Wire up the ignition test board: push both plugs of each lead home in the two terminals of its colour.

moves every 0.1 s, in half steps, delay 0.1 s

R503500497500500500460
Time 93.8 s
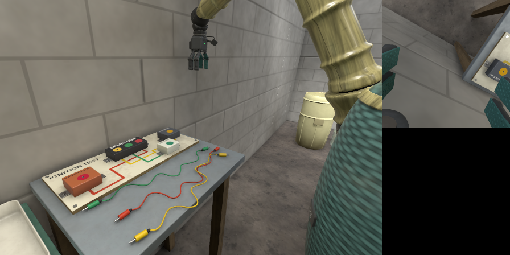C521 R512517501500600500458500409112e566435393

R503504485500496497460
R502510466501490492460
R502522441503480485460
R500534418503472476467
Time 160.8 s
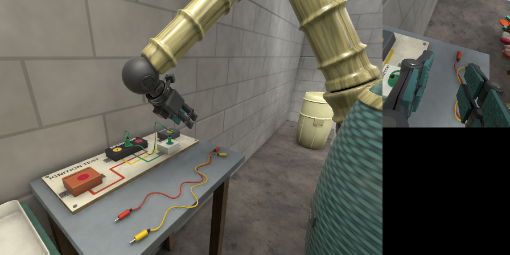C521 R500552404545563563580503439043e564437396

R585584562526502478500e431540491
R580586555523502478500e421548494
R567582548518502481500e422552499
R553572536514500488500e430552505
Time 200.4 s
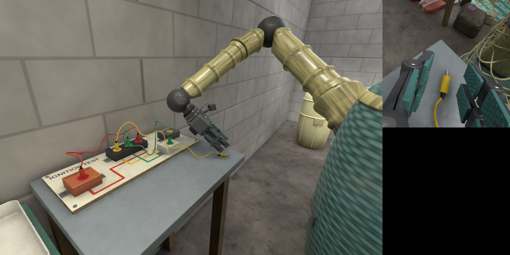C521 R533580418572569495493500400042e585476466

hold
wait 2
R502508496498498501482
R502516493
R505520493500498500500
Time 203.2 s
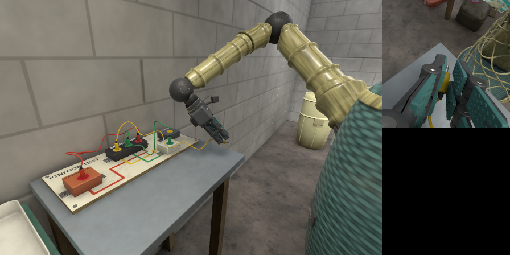C521 R531570418564576497492503400012e591473466

R452400533517516544500e569468488
R445414540518516545500e557476490
R439434542519516547500e544484493
R436448542519516550500e536490496
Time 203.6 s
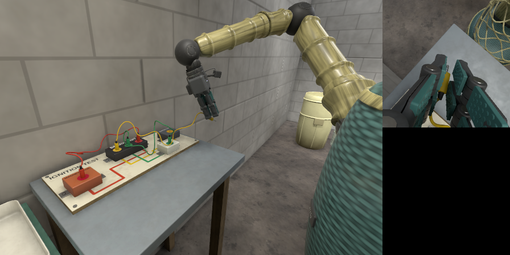C521 R520549426536593501478510403012e610465464

R436462542519516550500e530494498
R436474542519516550500e523500502
R433488542519516550500e515502503
R435500541520516551500e508504503
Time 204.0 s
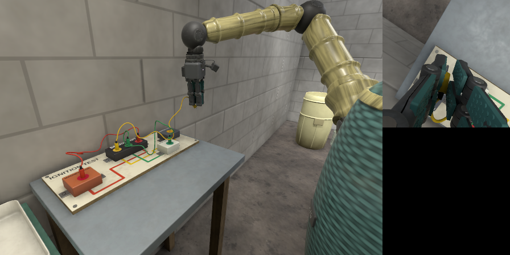C521 R506541435502599512462512408012e619463463

R436514539520516551500e504506505
R438528538520516551500e494506505
R439548537518516551500e482508507
R445566531518516548500e468510509
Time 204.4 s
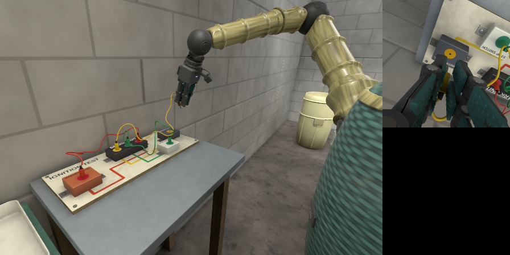C521 R492545444469591527447507416012e623464464

R460578521516512539500e457516511
R474580512511508528500e452520515
R488568505505504515500
R496552501
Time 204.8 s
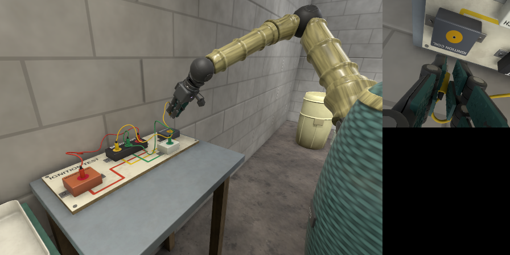C521 R484560449451578538439501421012e618467466

R500530497
hold
hold
hold
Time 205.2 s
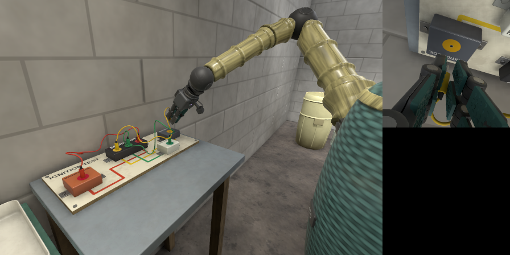C521 R483565449450578538439500421012e615469467

hold
hold
hold
R502514499501500502500
R500528500
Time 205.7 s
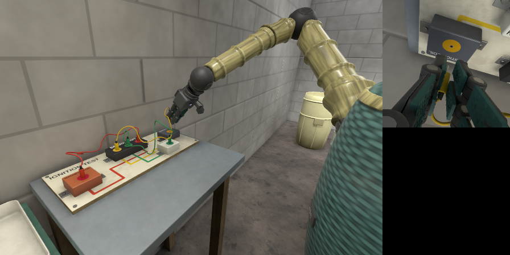C521 R483565449450578538439500421012e615469467

R500532500
R500530500
R502522499
R502516499
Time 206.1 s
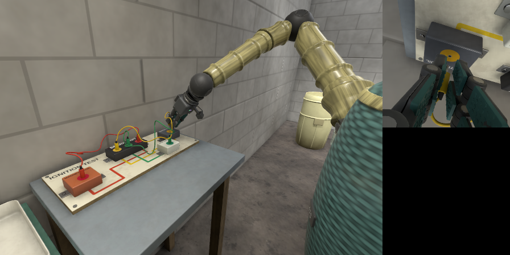C521 R483571450450577539439500421012e612470468

R503512497
R503512497
R502512499
R502510499
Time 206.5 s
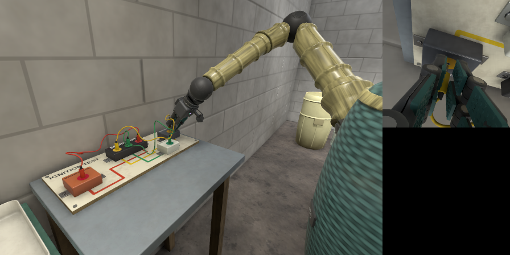C521 R483574450450577539439500421012e611471469

R502506499
hold
hold
R503502497490500488508e482498497
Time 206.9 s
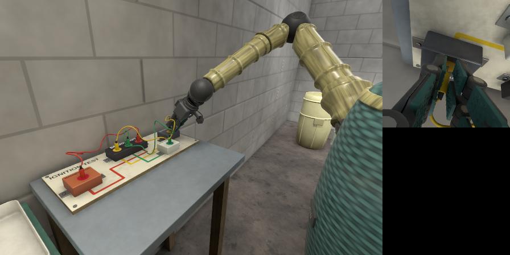C521 R483575450450577539439500421012e610472469

R505500496483500477500
R505496496479500473500
R505496496481500474490
R503500497487500485500
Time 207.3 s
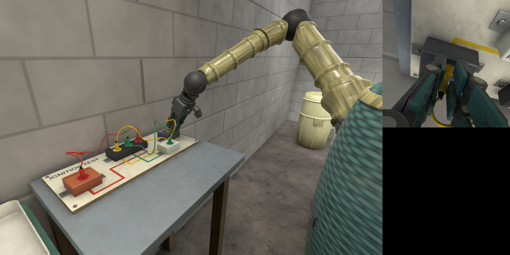C521 R483574449463588529439500421013e609470468

R504506499
hold
hold
hold
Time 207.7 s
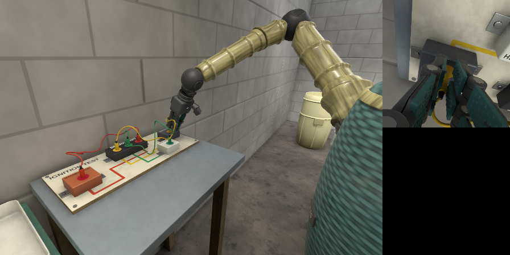C521 R483574449465590526439499421012e609470468

R503506497
hold
hold
hold
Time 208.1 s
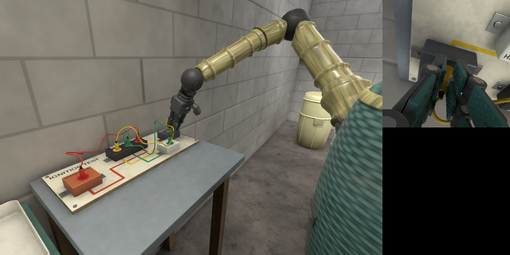C521 R483574449466590526439500421012e608470467

hold
R502512499
R503518500497500497500
R503522500
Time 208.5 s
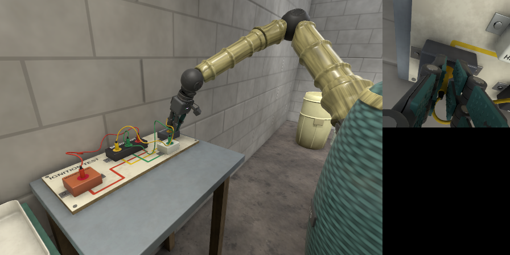C521 R483575449466590526439500421012e608470467

R503526500499500496500e472518508
R500530500498500494500e470518508
R501534502
R501532502
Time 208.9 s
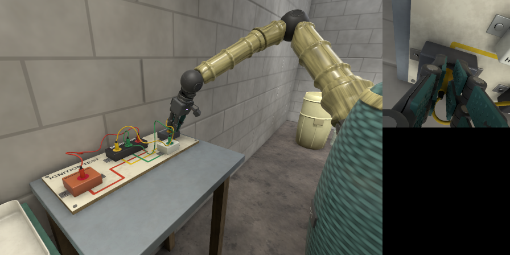C521 R483576449466590526439500421012e607471468

hold
hold
R503518500
R503508500497500497500
R503504500
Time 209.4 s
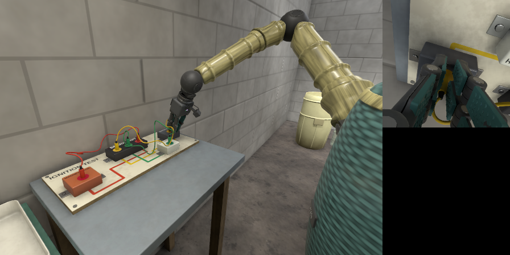C521 R483576449466590526439500421012e607471468

R503500500
R502500499500500500500
hold
hold
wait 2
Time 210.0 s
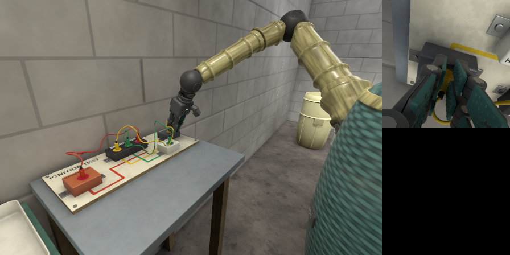C521 R483576449467591525439500421012e607471468

R504498499
hold
hold
R502500499
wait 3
R503500497500500500522
hold
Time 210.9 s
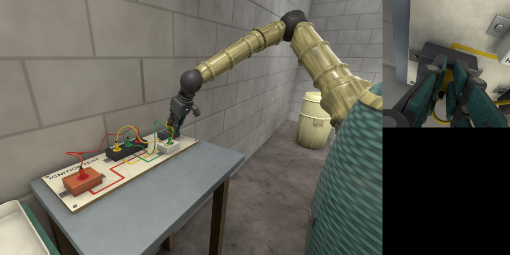C521 R483576449467591525439500421012e608471468

hold
R502500499
hold
hold
R507488496
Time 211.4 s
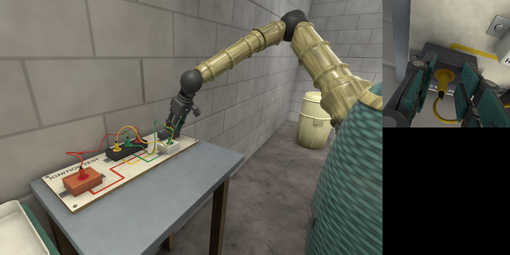C521 R483576449467591525439500421034e608471468

R513472491
R521454487
R525442486e522490495
R529432488e530490495
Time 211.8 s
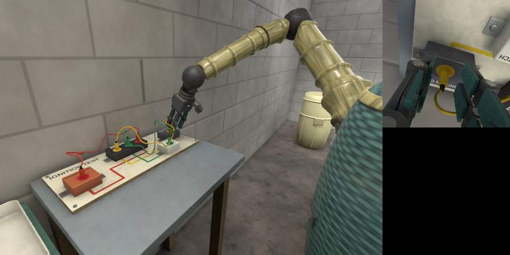C521 R486571448467591525439499421034e612469467

R534428487502500499526e533488493
R535424486e535488491
R534426487e532490491
R528436489e524494495
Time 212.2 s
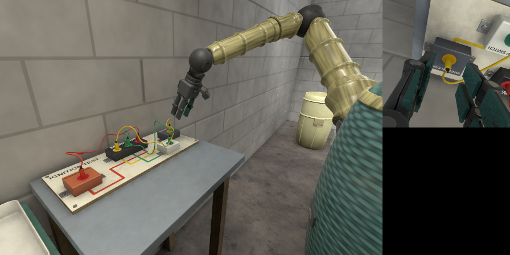C521 R492555445467591525439500421048e623466465

R523446490e514508507
R516460491e503516513
R510472494e495514512
R506486495e488508508
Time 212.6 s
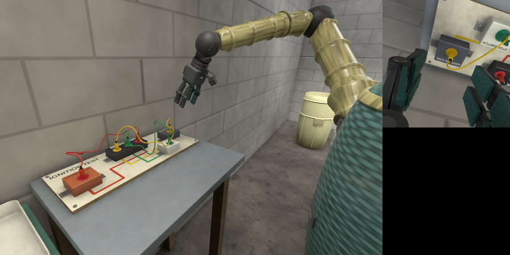C521 R497543443467591525439500420060e630467466

R503496497
hold
hold
hold
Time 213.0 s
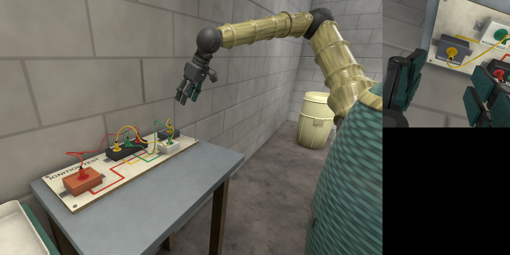C521 R498541443467591525439500421060e631469467

hold
hold
hold
hold
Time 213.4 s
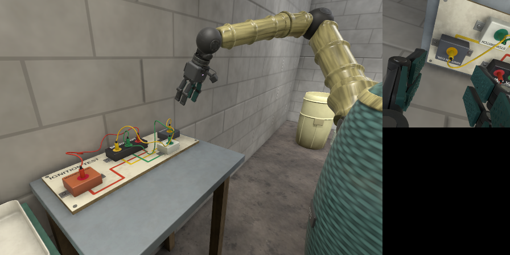C521 R498541443467591526439500421060e631469467

hold
hold
hold
hold
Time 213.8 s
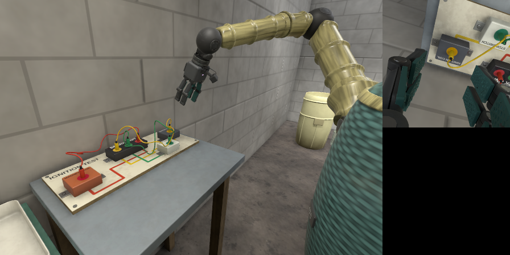C521 R498541443467591526439500421060e631469467

done
